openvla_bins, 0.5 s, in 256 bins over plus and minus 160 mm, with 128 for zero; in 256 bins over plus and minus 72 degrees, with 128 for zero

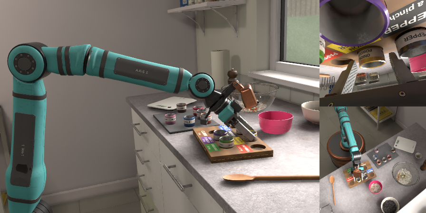R 296 86 1049, 74 68 1, 22 -26 94, 60. Camera 410, -7 -97 -25

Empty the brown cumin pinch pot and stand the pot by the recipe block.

121 101 133 128 128 128 139
